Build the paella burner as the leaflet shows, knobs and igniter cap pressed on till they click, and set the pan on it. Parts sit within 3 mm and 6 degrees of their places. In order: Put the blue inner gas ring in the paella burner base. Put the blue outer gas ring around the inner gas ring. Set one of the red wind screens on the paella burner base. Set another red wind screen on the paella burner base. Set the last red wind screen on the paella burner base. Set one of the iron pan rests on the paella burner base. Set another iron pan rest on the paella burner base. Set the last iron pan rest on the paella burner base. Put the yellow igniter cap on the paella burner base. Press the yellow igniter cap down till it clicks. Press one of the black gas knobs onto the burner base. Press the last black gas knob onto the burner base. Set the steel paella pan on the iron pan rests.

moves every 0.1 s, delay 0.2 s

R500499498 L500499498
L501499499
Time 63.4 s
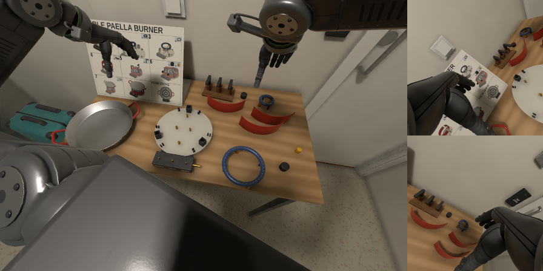C557 R536562339500600500549500587081t513490603i518589604m503590605r489590602l476588586e575499264 L440567355500600500451500413081t513510603i518411604m503410605r489410602l476412586e381556287 E529558

L501500499
L502502501500500499500
R501500499 L503504502499500498500e502505504
L504506503499501496500e504510506
L506508504498501495500e505513508
L508510506498501494500e506514509
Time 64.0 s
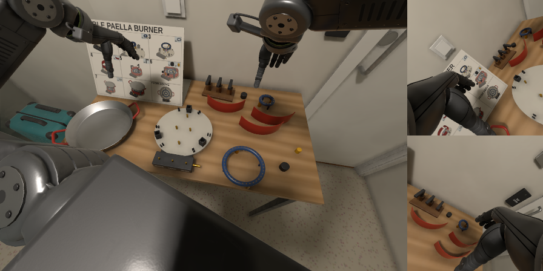C557 R536562339500600500549500587081t513490603i518589604m503590605r489590602l476588586e575499264 L441568356502600499450500413081t513510603i518411604m503410605r489410602l476412586e381557288 E529558

L511511507498502494500e507515511
L515512509498503494500e508516513
L519513510498503494500e510517516
L522514511498504493500e511518516
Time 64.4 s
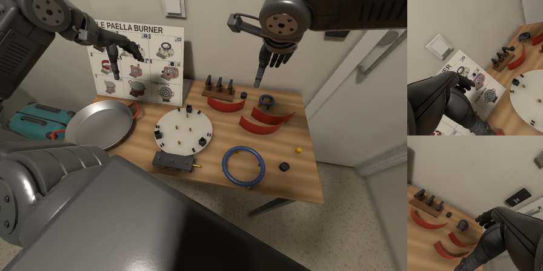C557 R536562339500600500549500587081t513490603i518589604m503590605r489590602l476588586e575499264 L444571358508600496449501414081t513510603i518411604m503410605r489410602l476412586e383562291 E529558

L526514512498505493500e513516519
L529513512498506494500e514514521
L533512512499507495500e516512524
L535510512499507496500e518511526
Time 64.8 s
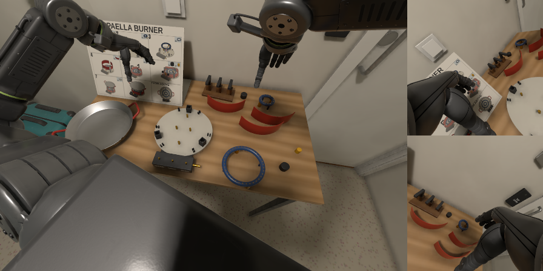C557 R536562339500600500549500587081t513490603i518589604m503590605r489590602l476588586e575499264 L453577363516598492444502417081t513510603i518411604m503410605r489410602l476412586e388567298 E529558

L537508512500508497500e519508527
L538506511501508498500e520504527
L537504511502508499500e521502527
R500499498 L536502511502508501500e520497527
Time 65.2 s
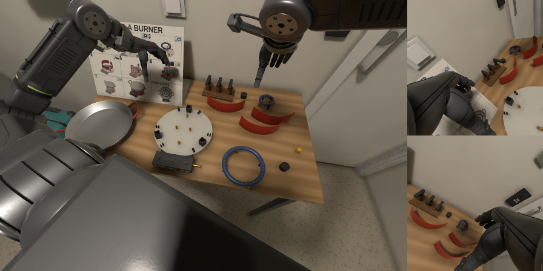C557 R536562339500600500549500587081t513490603i518589604m503590605r489590602l476588586e575499264 L463580367518598489438503422081t513510603i518411604m503410605r489410602l476412586e394569307 E529558

L534500511503508502500e519492526
L531499510503507503500e518489524
L527498510504506504500e516487521
L523497510505505505500e514484519
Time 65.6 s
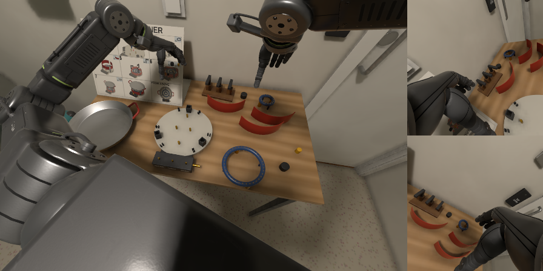C557 R536562339500600500549500587081t513490603i518589604m503590605r489590602l476588586e575499264 L475581371515598489431503428081t513510603i518411604m503410605r489410602l476412586e400567315 E529558

L519496510505504505500e512483516
L514496509505503505500e511483514
L511495508505503505500e508482511
L507495508505502505500e507485509
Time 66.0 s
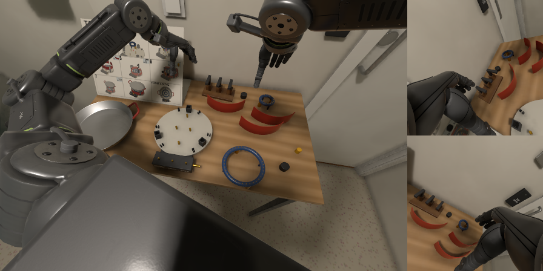C557 R536562339500600500549500587081t513490603i518589604m503590605r489590602l476588586e575499264 L482581375509599493426502432081t513510603i518411604m503410605r489410602l476412586e405562321 E529558

L505495507504501505500e505486507
L503496506503501504500e505488506
L502496505503500503500e503490504
L501497503502500502500e503494503
